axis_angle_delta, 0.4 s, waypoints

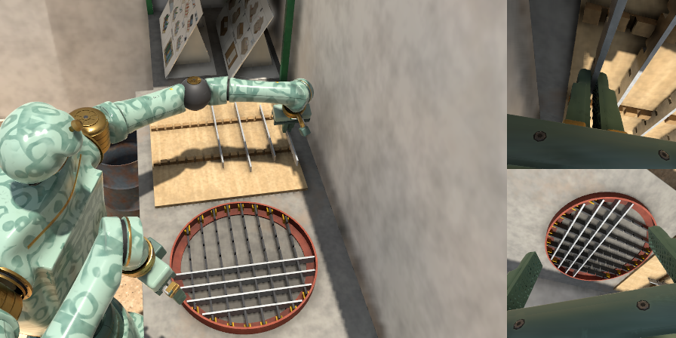R 370 -129 311, 10 26 -96, -89 45 3, 110. L 545 606 75, -11 32 -94, -94 -34 0, 5. Base. Camera 612 -595 1176, -9 67 -74, 98 17 3

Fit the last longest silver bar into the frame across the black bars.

right position: 0.0 0.0 0.0; rotation: 1.00 0.06 0.04 0.1
left position: -1.1 -5.5 2.7; rotation: 0.02 0.01 -1.00 10.6; gripper: 0.0
base: 0.0 0.0 0.0
